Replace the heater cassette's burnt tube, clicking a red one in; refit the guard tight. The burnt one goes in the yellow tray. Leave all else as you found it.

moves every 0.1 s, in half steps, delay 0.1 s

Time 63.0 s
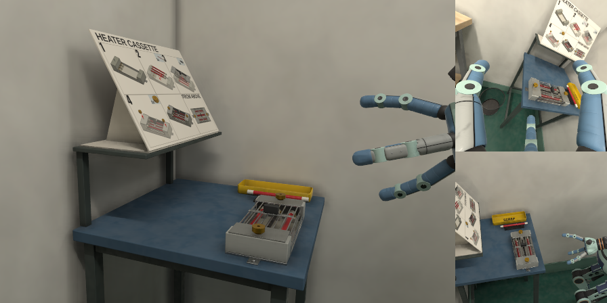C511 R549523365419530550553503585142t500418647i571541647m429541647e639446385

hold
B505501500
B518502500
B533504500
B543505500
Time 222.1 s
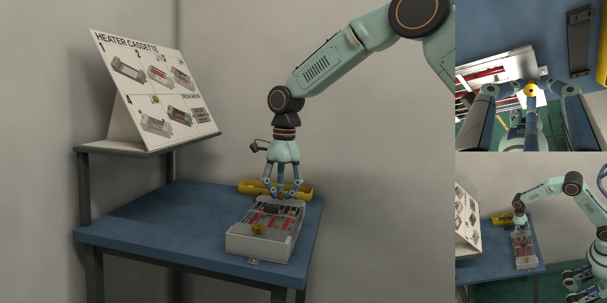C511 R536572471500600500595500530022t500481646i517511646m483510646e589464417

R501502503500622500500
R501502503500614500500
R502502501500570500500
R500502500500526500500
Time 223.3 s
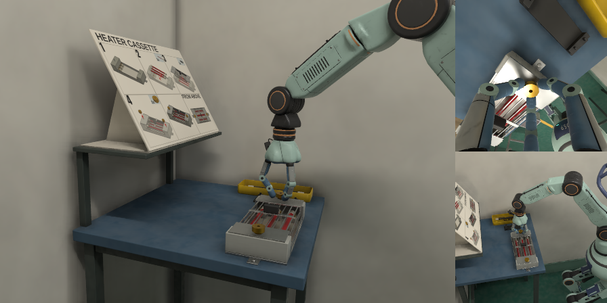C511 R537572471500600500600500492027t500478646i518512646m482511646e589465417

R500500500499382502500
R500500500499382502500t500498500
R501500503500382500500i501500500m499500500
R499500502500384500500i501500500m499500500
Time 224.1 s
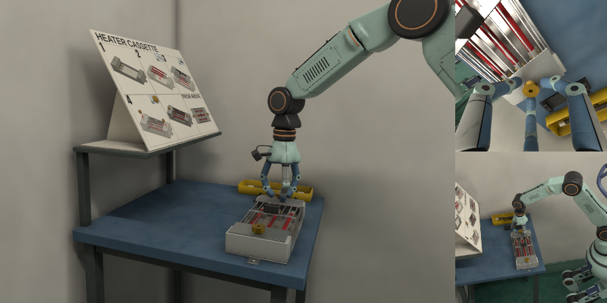C511 R537573471500600500487500599036t500474646i522513646m478513646e589465418

R500500500500382500500
R500500500500382500500
R500500500498382499500
R500500500498382499500
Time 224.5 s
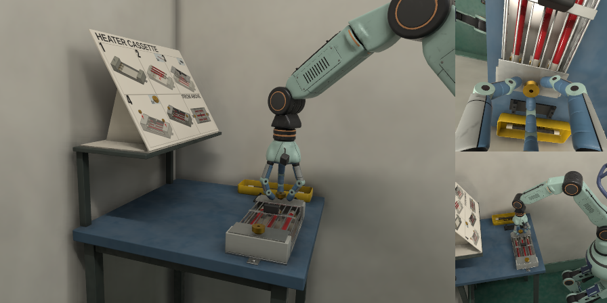C511 R537573471500600500415500552036t500474646i522513646m477513646e589465418

R500500500500382500500
R500500500500382500500
R500500500500382500500
R500500500500382500500
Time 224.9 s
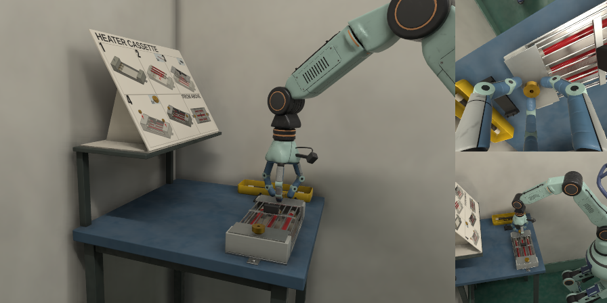C511 R537573471500600500406500467036t500474646i522513646m477513646e589465418

R500500500500384500500
R500500500500384500500
R500500500500380500500
R500500500500380500500t500504500i496497500m504498500
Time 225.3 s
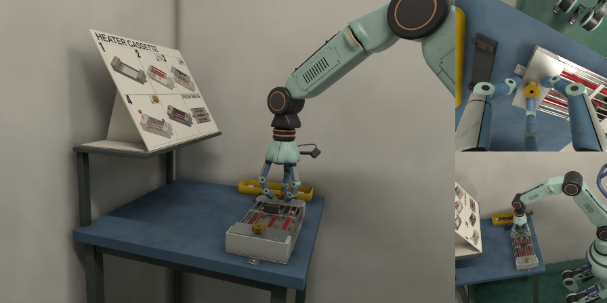C511 R537573471500600500465500406036t500474646i522513646m477513646e589465418

R500500500500382500500
R500500500500390500500t500504500m504498500
R500500500500426500500t500504500i496498500m504498500
R500500500499476502500t500503499i497498499m504498499
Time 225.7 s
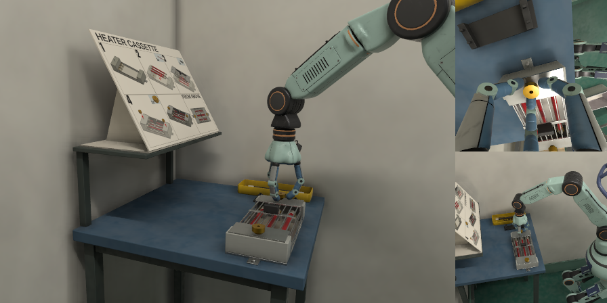C511 R537573471500600500545500411028t500478646i519511646m481511646e589465418

R500500500500542500500t500502500i498499500m503499500
R500500500500594500500t500502499i496498498m504498498
R500500500500614500500t500505498i491496496m508495496
R500500500500618500500t500509496i487493493m512491493
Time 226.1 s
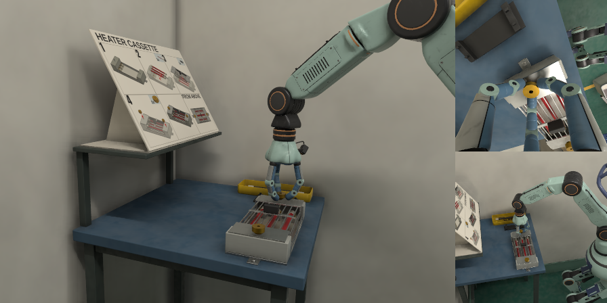C511 R537573471500600500507500400024t500480646i517509646m483512646e589465418

R499500502500620500500t500509496
R499500502500618500500
R501498503501620498500
R501498503501622498500
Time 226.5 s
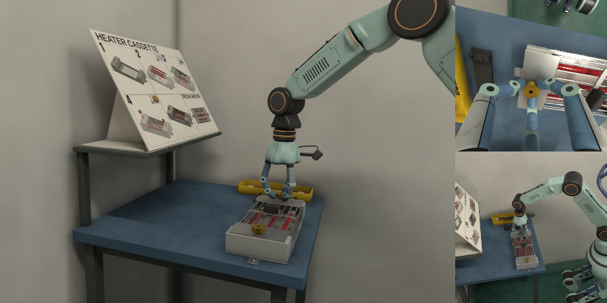C511 R537573471500600500427500432022t500481645i516509645m484511646e589465418

R501498503500620500500m510490494
R502498501500618500500
R502498501500622500500
R502498501500622500500
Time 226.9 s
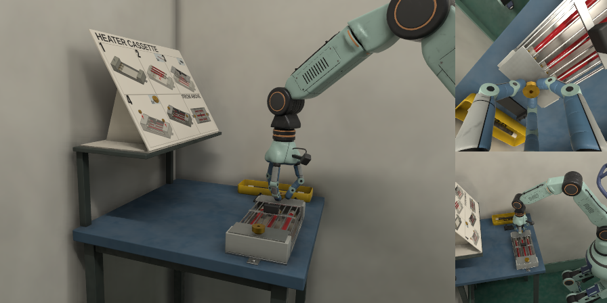C511 R537573471500600500401500515022t500481645i517509646m485511646e588465418

R502498501500620500500
R502498501500618500500
R502498501501620498500
R502498501501618498500
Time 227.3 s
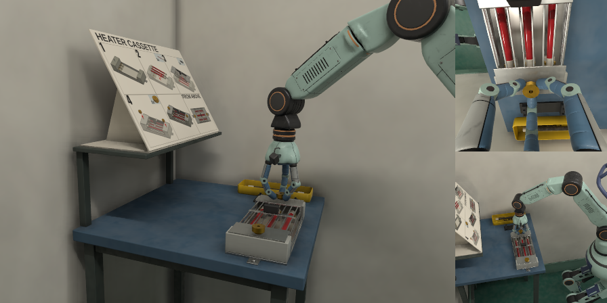C511 R536573471500600499450500586022t500481646i517509646m485511646e589465418

R502498501500620500500m509491495
R502498501502620501500
R502498501500620500500
R500498500500620500500
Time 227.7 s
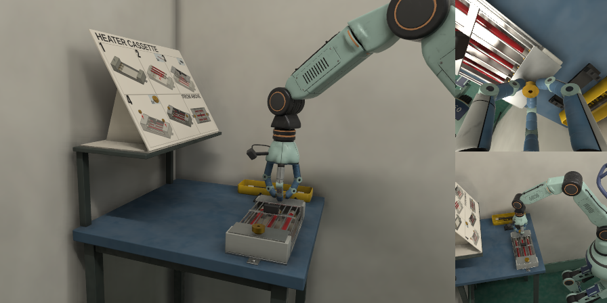C511 R537573471500600500536500593022t500481646i516508645m484510646e589465418

R500498500501620498500
R500498500501620498500t500510496i490494495
R500498500500618500500
R500498500502620501500
